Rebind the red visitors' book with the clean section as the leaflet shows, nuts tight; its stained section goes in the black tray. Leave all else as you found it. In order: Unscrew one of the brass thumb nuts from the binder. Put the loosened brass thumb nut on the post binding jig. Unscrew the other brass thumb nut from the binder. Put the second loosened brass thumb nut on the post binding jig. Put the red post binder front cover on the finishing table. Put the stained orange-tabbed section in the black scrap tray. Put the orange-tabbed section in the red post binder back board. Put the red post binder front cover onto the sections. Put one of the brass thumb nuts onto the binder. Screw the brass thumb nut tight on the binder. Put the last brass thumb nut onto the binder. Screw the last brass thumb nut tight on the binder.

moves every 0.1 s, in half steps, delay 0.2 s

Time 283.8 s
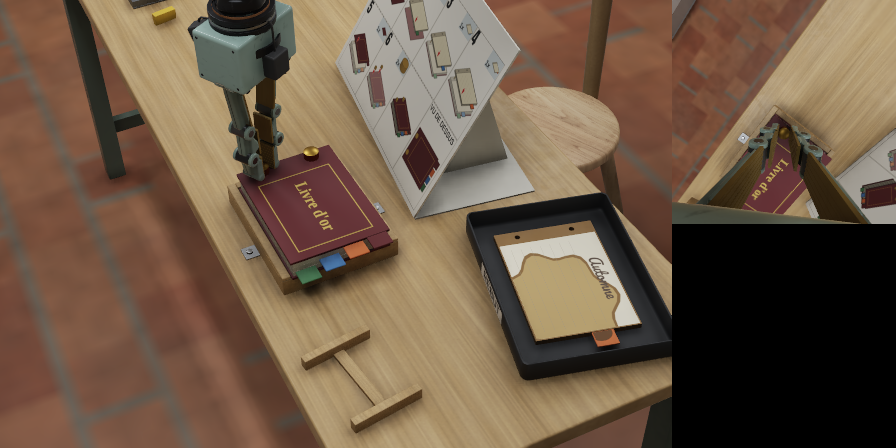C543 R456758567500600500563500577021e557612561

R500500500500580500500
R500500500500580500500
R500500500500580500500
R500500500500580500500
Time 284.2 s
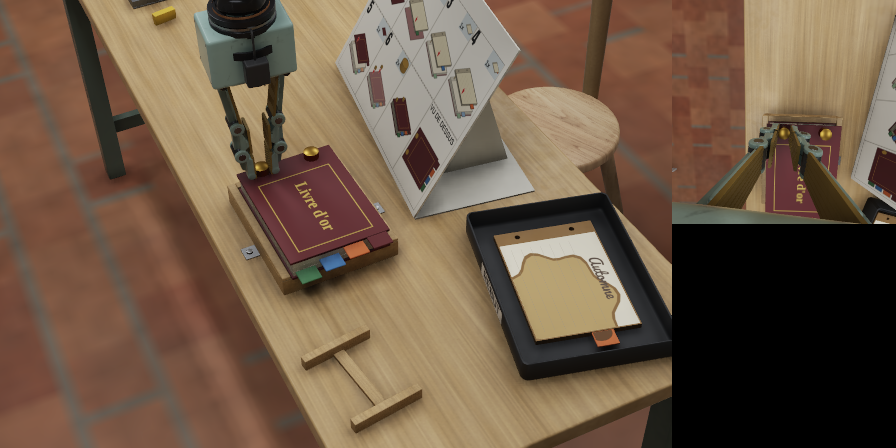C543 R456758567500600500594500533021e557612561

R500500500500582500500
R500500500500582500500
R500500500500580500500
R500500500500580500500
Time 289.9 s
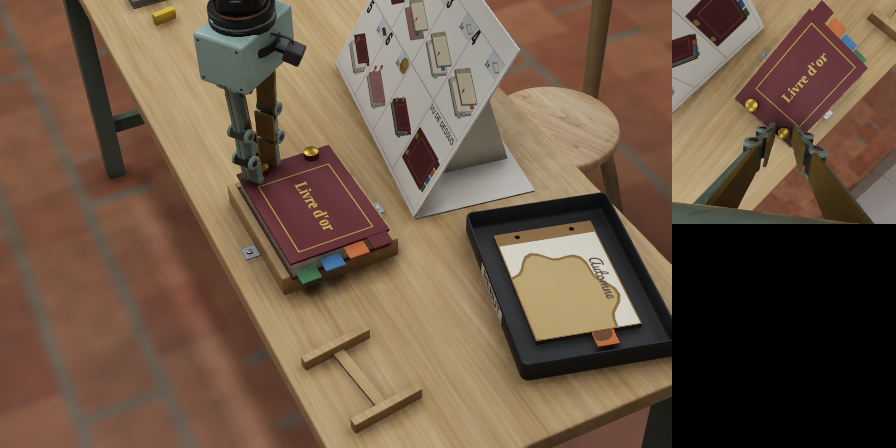C543 R456758567500600500449500414033e557613561

R500500500500418500500
R500500500500420500500
R500500500500420500500
R500500500500420500500
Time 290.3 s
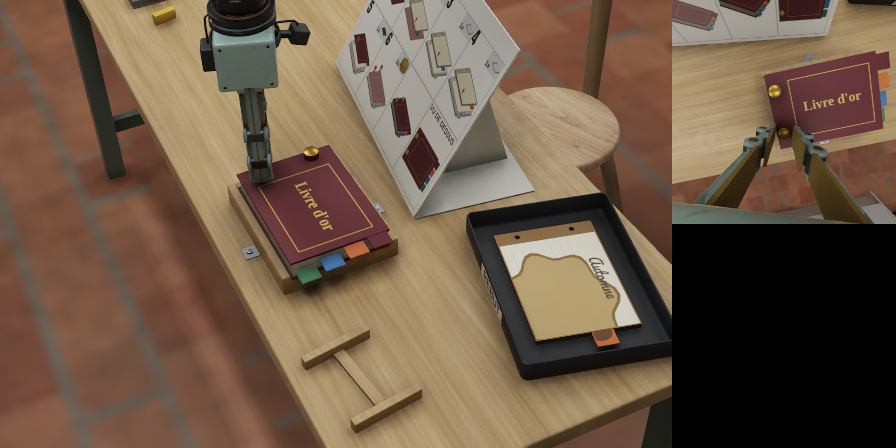C543 R456758567500600500517500401033e557613561

R500500500500420500500
R500500500500420500500
R500500500500420500500
R500500500500420500500
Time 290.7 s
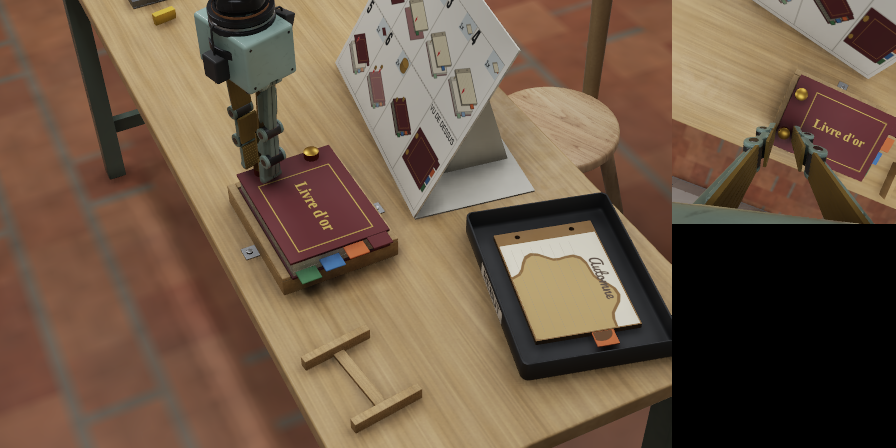C543 R456758567500600500571500430033e557613561

R500500500500420500500
R500500500500420500500
R500500500500420500500
R500500500500418500500
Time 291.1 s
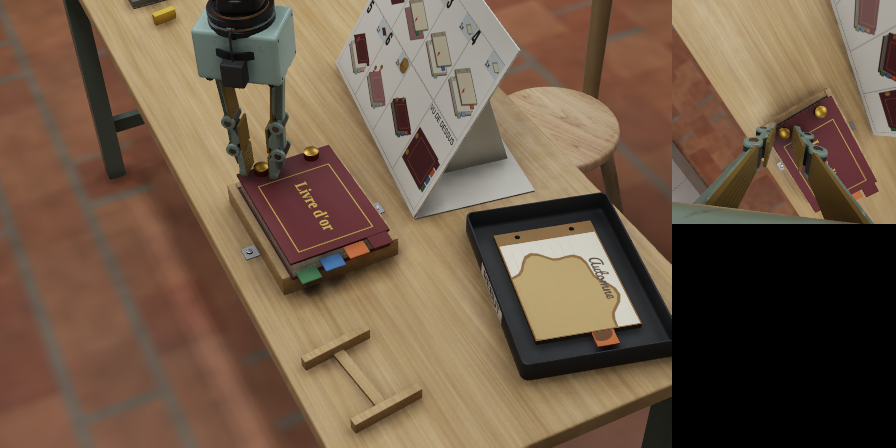C543 R456758567500600500599500484033e557613561

R500500500500418500500
R500500500500420500500
R500500500500420500500
R500500500500420500500
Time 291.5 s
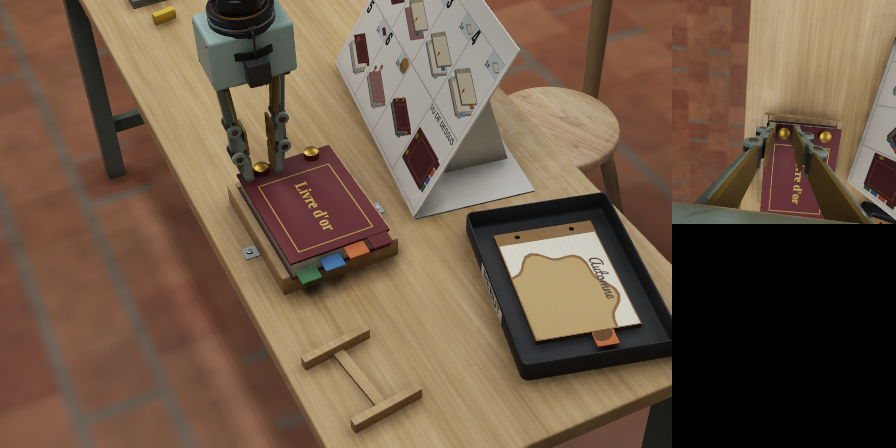C543 R456758567500600500589500546033e557613561

R500500500500420500500
R500500500500420500500
R500500500500438500500
R500500500500470500500
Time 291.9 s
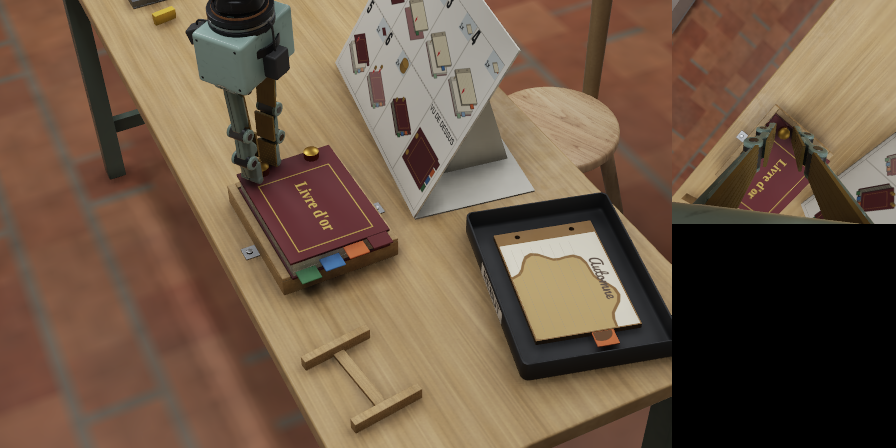C543 R456758567500600500546500589033e557613561

hold
hold
R500500500500502500477
hold
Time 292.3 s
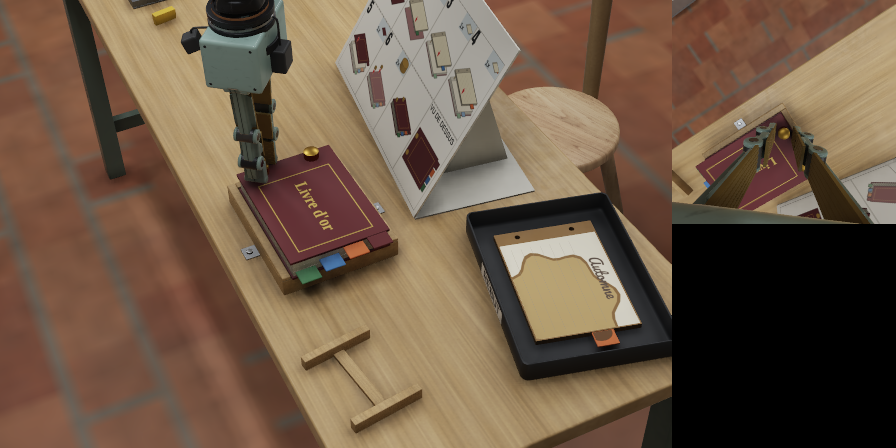C543 R456758567500600500526499597033e557613561

hold
hold
hold
hold
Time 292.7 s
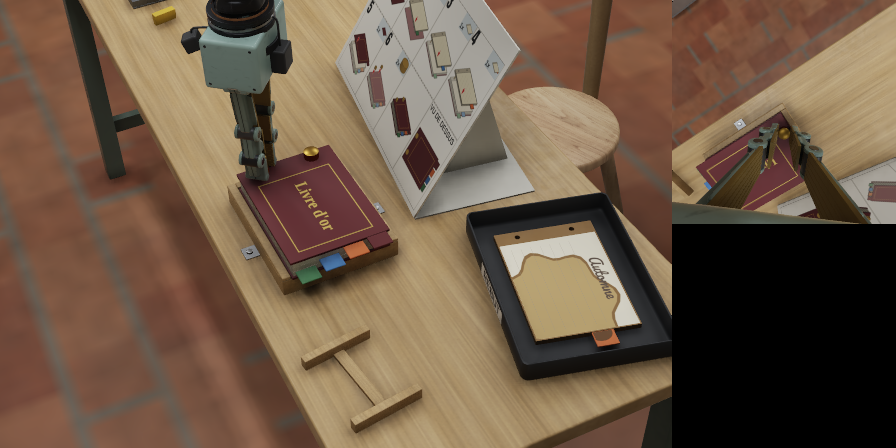C543 R456758567500600500526499596022e557613561

R500500500498506500500
R500500500500536500500
R500500500500566500500
R500500500500578500500
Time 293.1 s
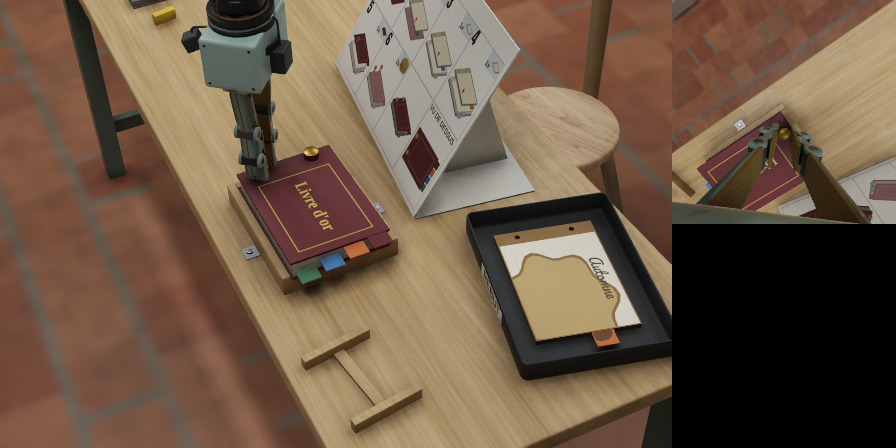C543 R456758567500600500532500595022e557613561

R500500500500580500500
R500500500500580500500
R500500500500580500500
R500500500500582500500
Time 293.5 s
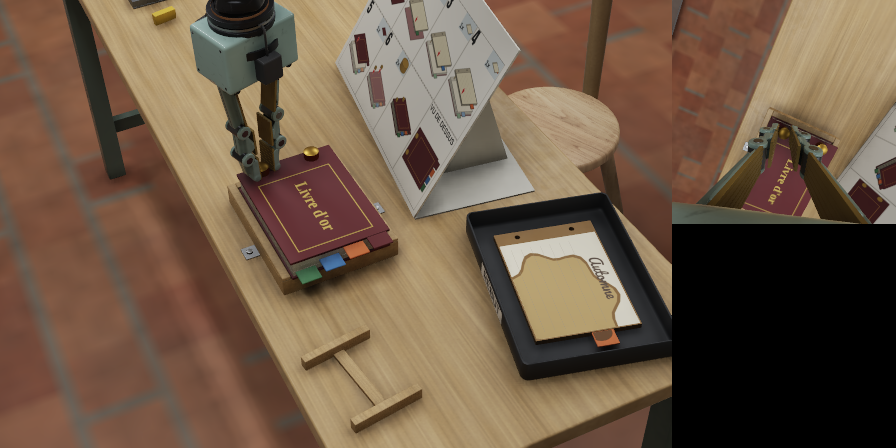C543 R456758567500600500580500560022e557613561

R500500500500582500500
R500500500500580500500
R500500500500580500500
R500500500500580500500
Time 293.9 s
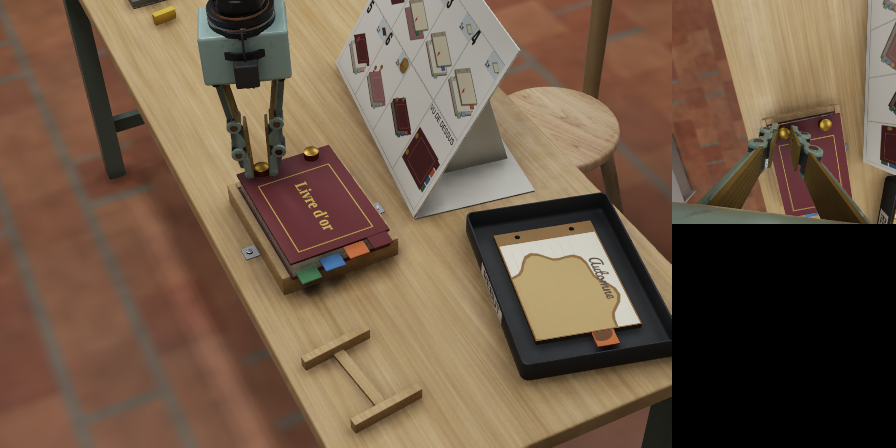C543 R456758567500600500600500502022e557613561

R500500500500580500500
R500500500500580500500
R500500500500582500500
R500500500502582500500
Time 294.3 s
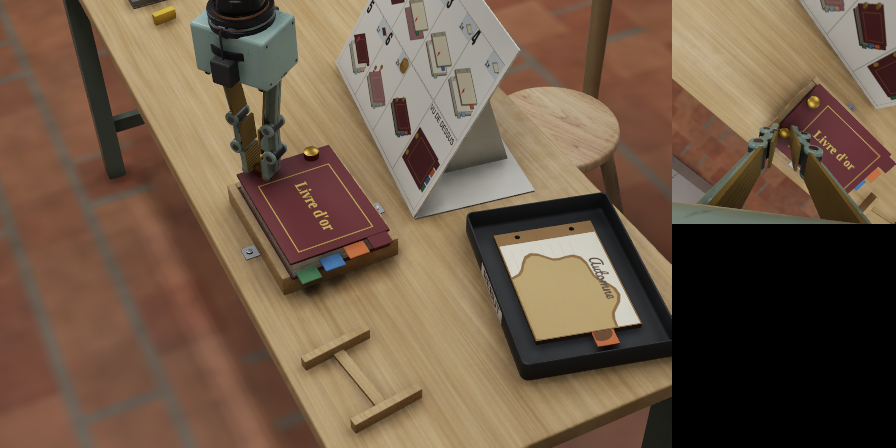C543 R456758567500600500583500444022e557613561

R500500500502580500500
R500500500500580500500
R500500500500580502500
R500500500500580502500
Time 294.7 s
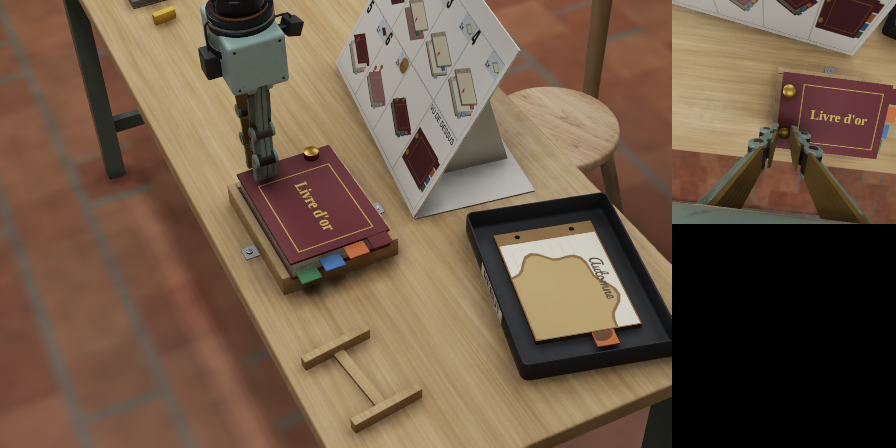C543 R456758567501600500534500406022e556613561

R500500500500580500500
R500500500500582498500
R500500500500582500500
R500500500500580500500
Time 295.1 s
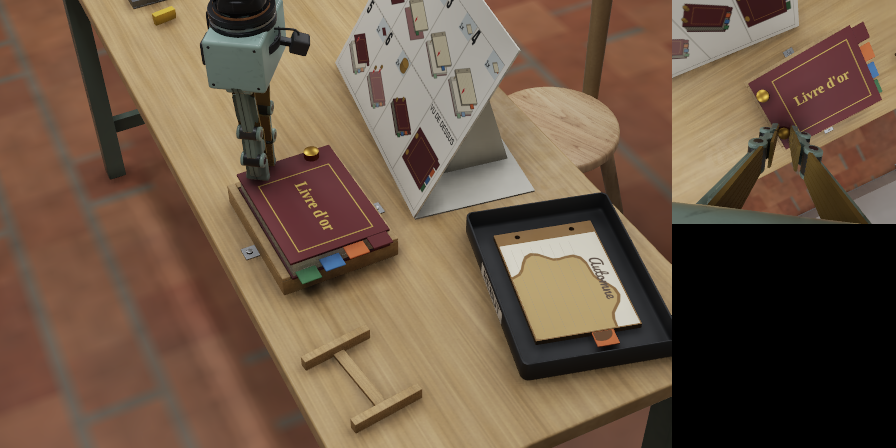C543 R456758567500600500472500404022e557612561

R500500500500580500500
R500500500500580500500
R500500500500580500500
R500500500500580500500
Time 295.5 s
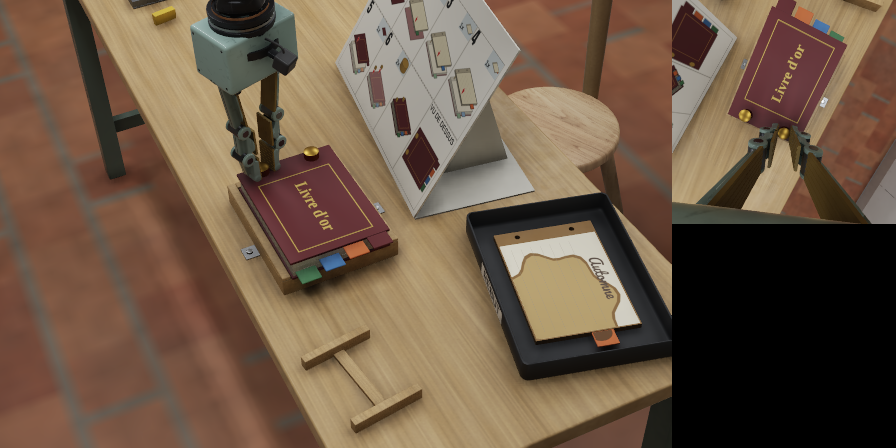C543 R456758567500600500421500438022e557613561

R500500500500582500500
R500500500500582500500
R500500500500580500500
R500500500500580500500
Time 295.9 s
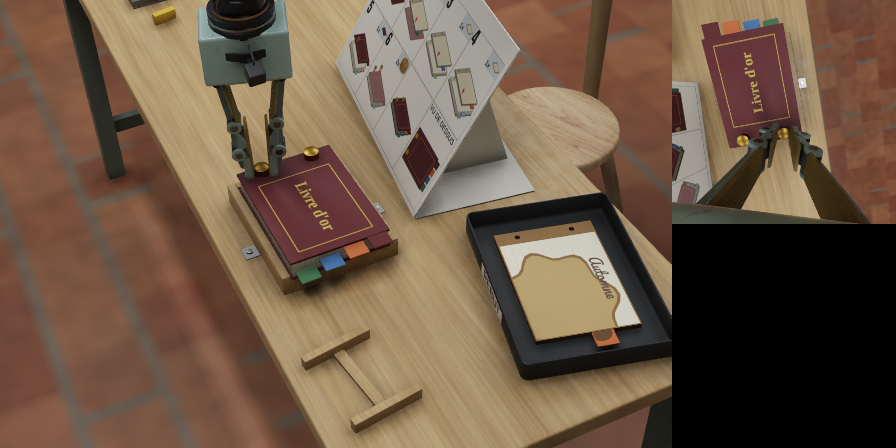C543 R456758567500600500400500497022e557613561

R500500500500580500500
R500500500500580500500
R500500500500582500500
R500500500500582500500
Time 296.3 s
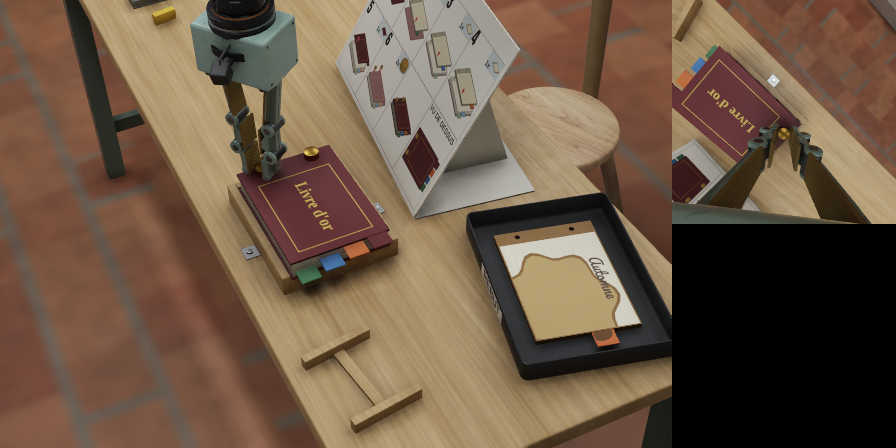C543 R456758567500600500417500555022e557613561

R500500500500580500500
R500500500500580500500
R500500500500562500500
R500500500500528500500
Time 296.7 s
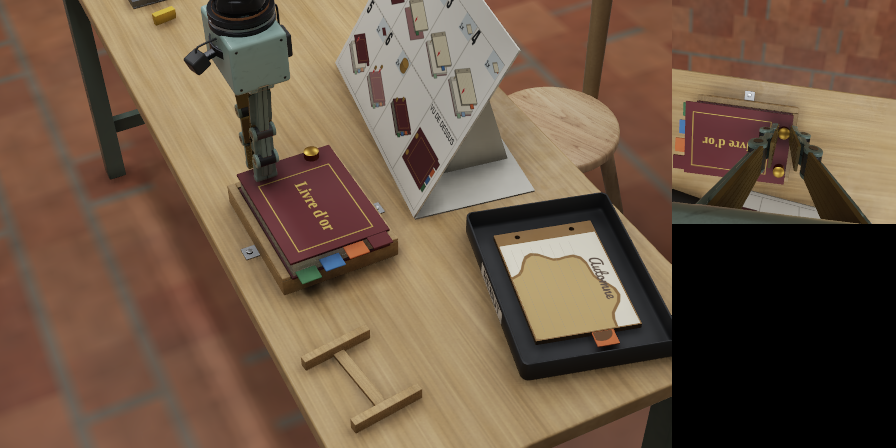C543 R456758567500600500458500591022e557613561

hold
R500500500500500500500
hold
R500500500500500500510
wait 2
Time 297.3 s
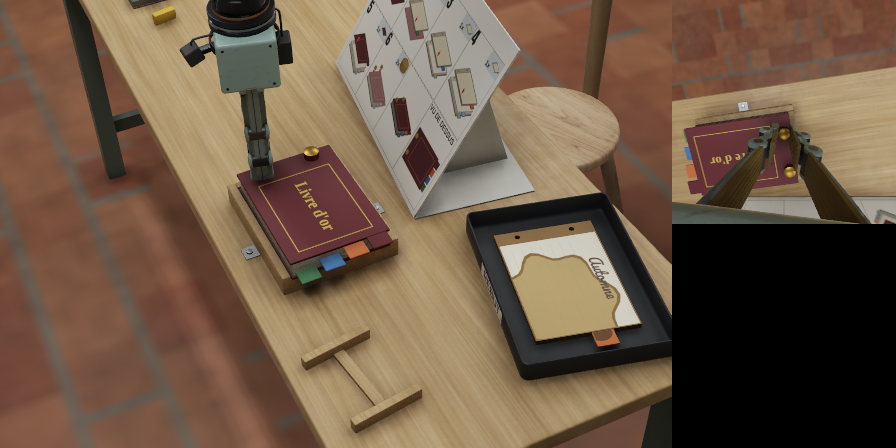C543 R456758567500600500485500599022e557613561

hold
R500500500500482500500
R500500500500448500500
R500500500500426500500
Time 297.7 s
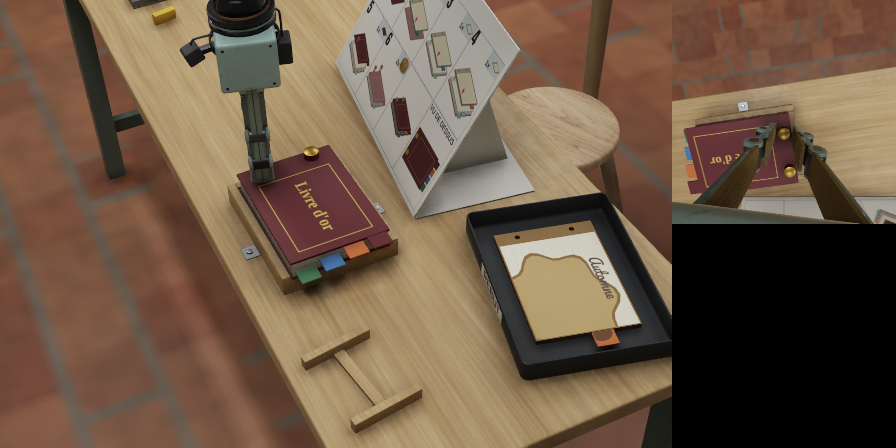C543 R456758567500600500483500599032e557613561

R500500500500420500500
R500500500500420500500
R500500500500420500500
R500500500500420500500
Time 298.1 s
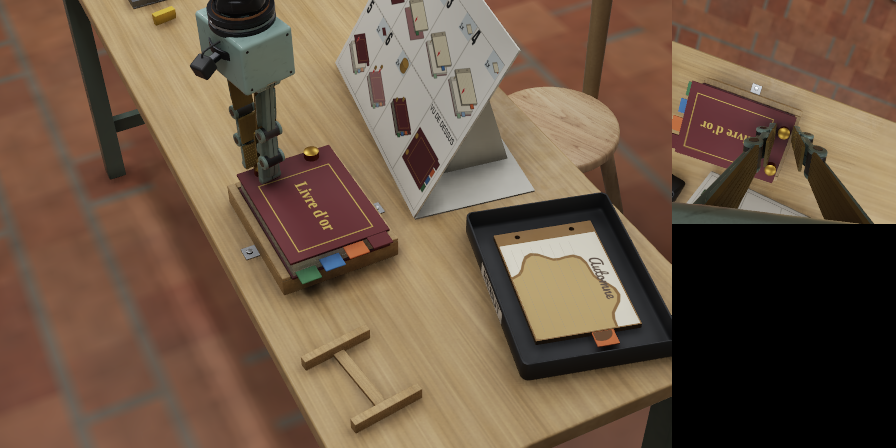C543 R456758567500600500434500575032e557613561

R500500500500418500500
R500500500500418500500
R500500500500420500500
R500500500500420500500
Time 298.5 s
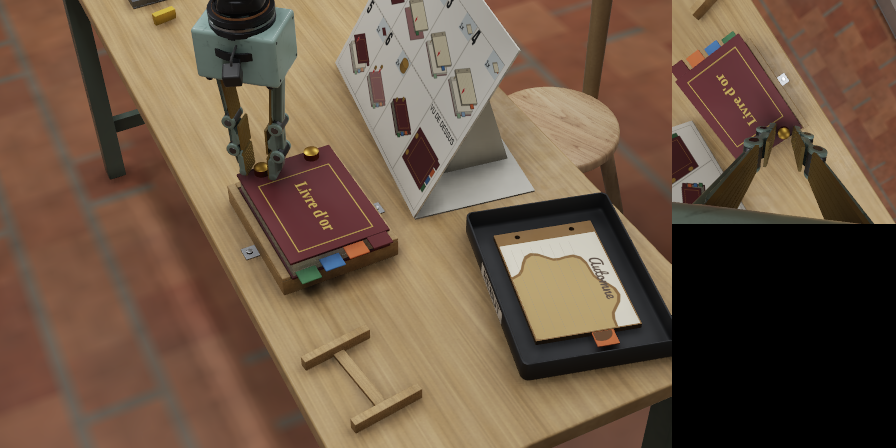C543 R456758567500600500402500522032e557613561

R500500500500420500500
R500500500500420500500
R500500500500420500500
R500500500500420500500
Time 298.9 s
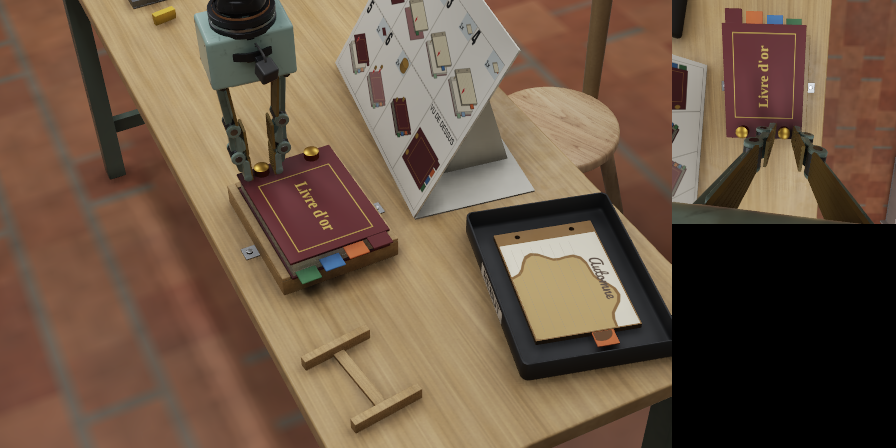C543 R456758567500600500405500468032e557613561

R500500500500420500500
R500500500500420500500
R500500500500420500500
R500500500500420500500
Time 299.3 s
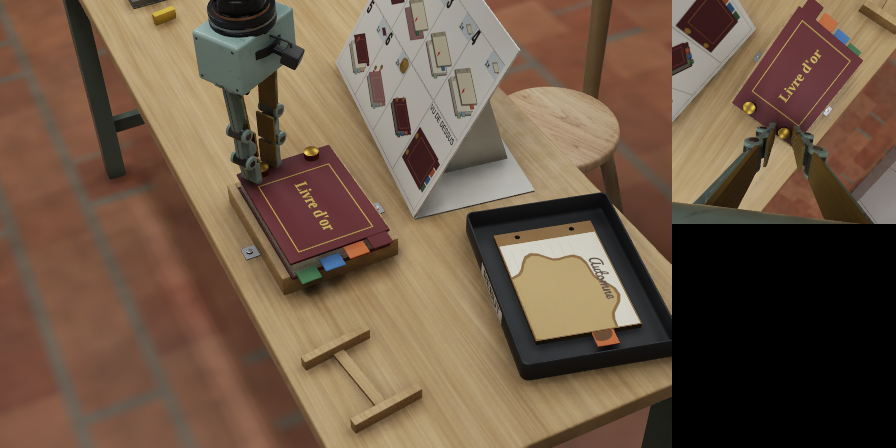C543 R456758567500600500448500415032e557613561

R500500500500420500500
R500500500500420500500
R500500500500424500500
R500500500500452500500
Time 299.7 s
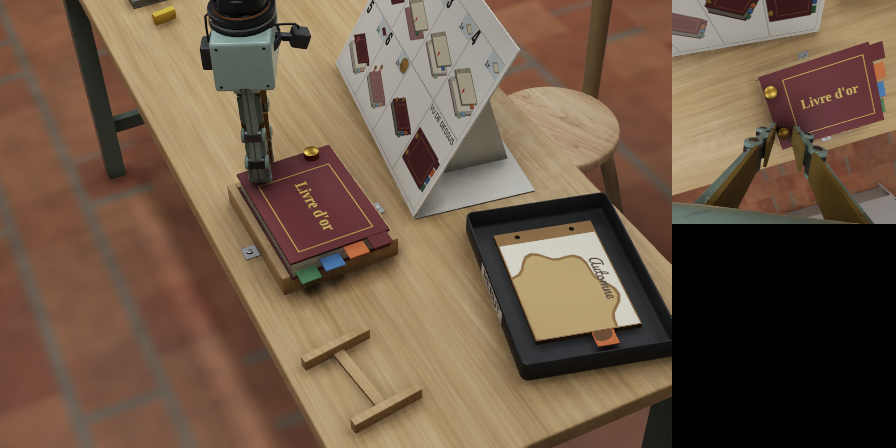C543 R456758567500600500508500400032e557613561

R500500500500484500500
hold
hold
R500500500500500500477
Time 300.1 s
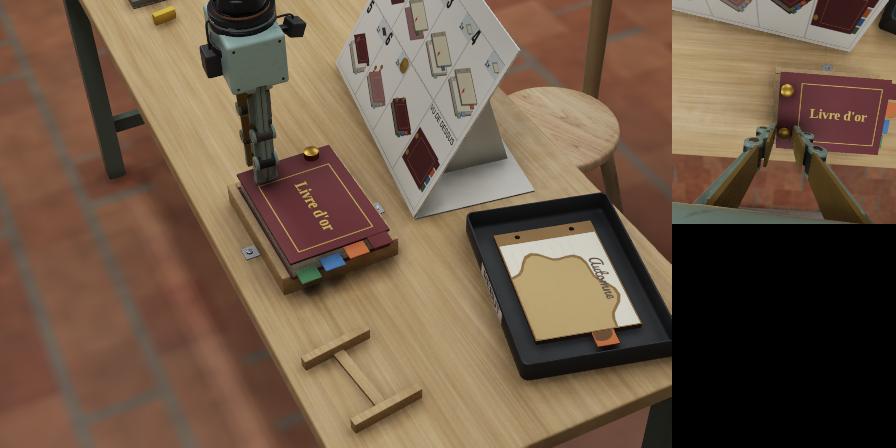C543 R456758567500600500536500407032e557613561

hold
hold
hold
hold
hold
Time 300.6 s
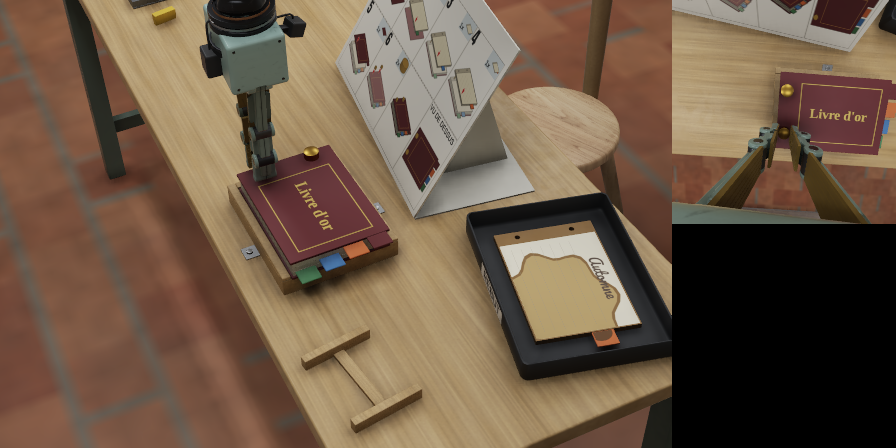C543 R456758567500600500537500407022e557613561

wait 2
R500500500500534500500
R500500500500570500500
R500500500500580500500
R500500500500580500500
R500500500500580500500
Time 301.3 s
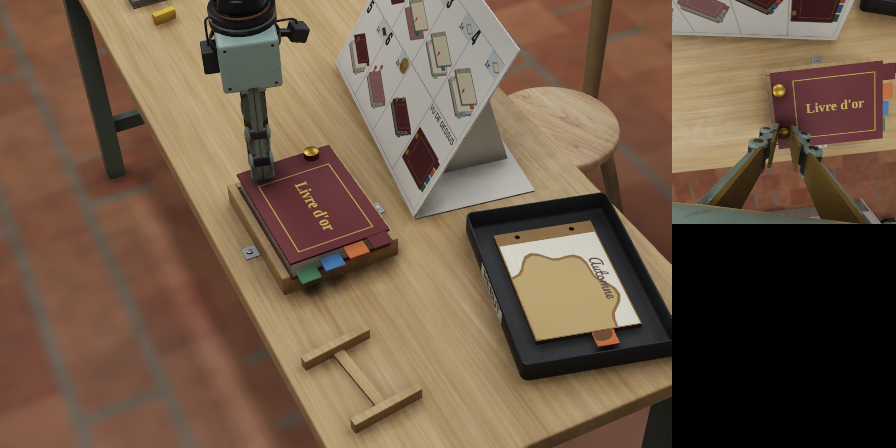C543 R456758567500600500511500401022e557613561

R500500500500580500500
R500500500500580500500
R500500500500580500500
R500500500500578500500
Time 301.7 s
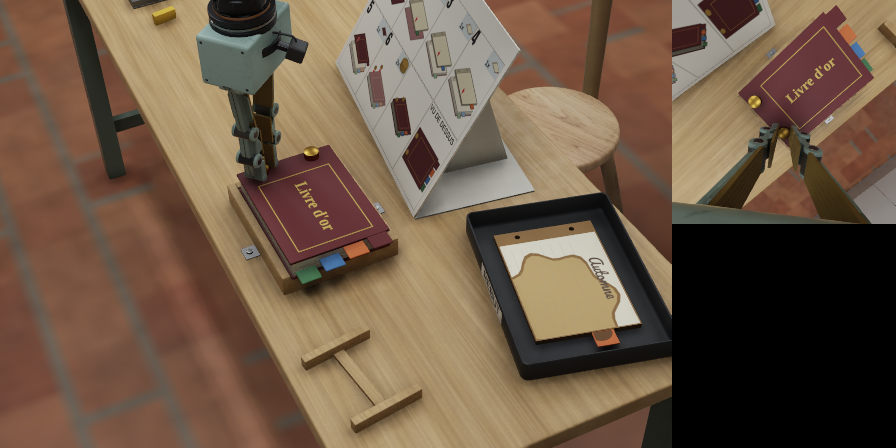C543 R456758567500600500451500413022e557612561

R500500500500578500500
R500500500500576500500
R500500500500566500500
R500500500500558500500
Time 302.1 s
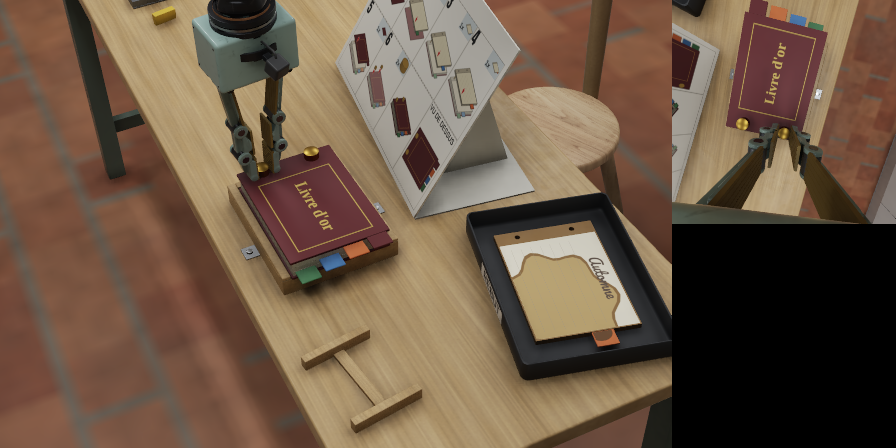C543 R456758567500600500414500450022e557612561

R500500500500550500500
R500500500500542500500
R500500500500536500500
R500500500500530500500
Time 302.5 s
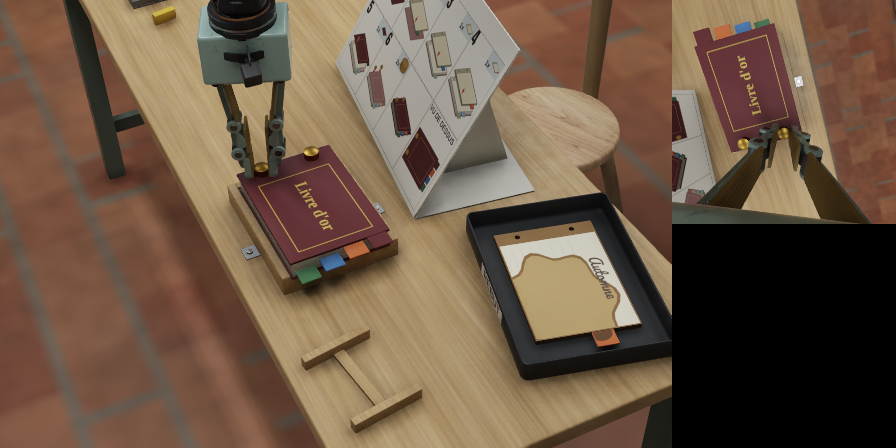C543 R456758567500600500400500501022e557613561

R500500500500522500500
R500500500500516500500
R500500500500510500500
hold
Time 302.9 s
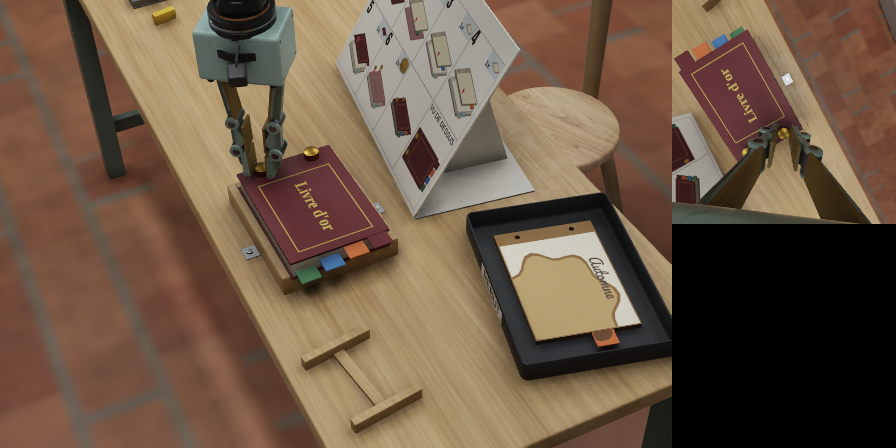C543 R456758567500600500403500522022e557613561

hold
R500500500500506500500
R500500500500514500500
R500500500500522500500
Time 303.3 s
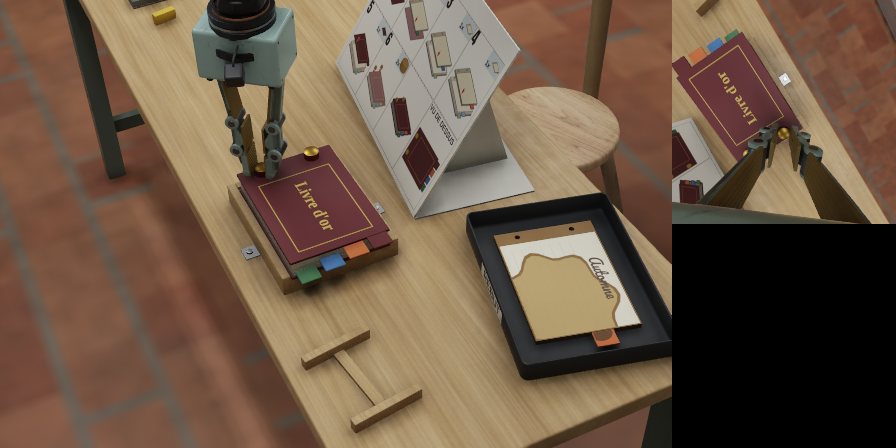C543 R456758567500600500403500526022e557613561

R500500500500526500500
R500500500500522500500
R500500500500518500500
hold
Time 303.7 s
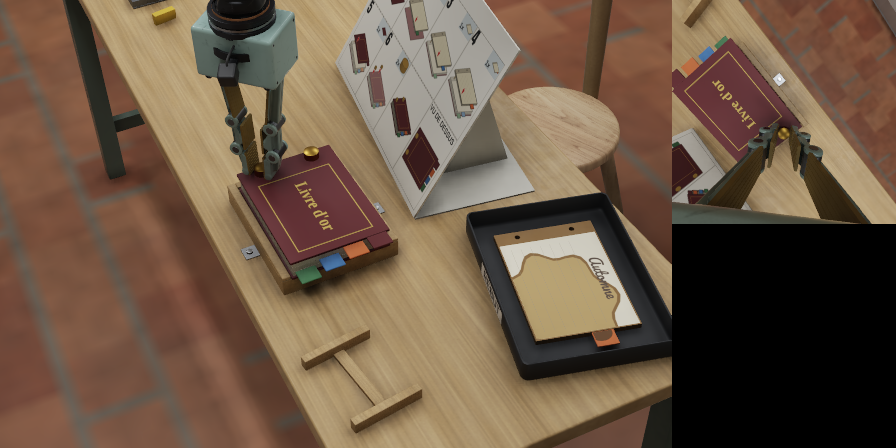C543 R456758567500600500408500539022e557613561

hold
hold
R500500500500502500514
hold
hold
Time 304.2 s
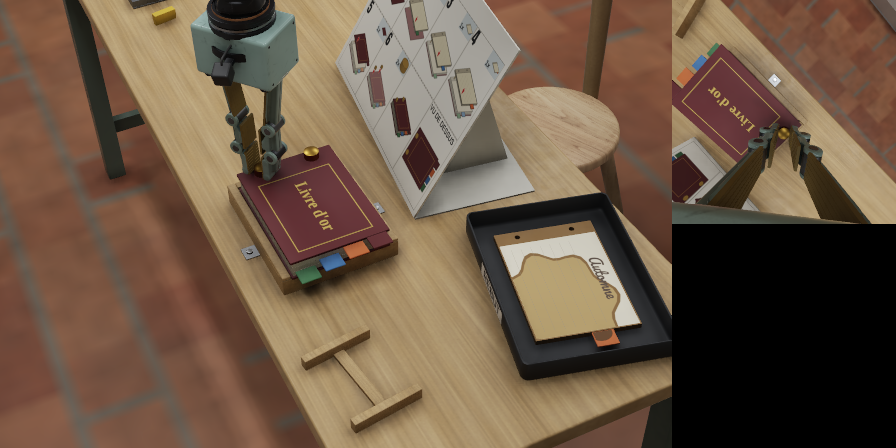C543 R456758567500600500411500546022e557613561

hold
hold
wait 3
R500486500500500500540
R500468500500500500540
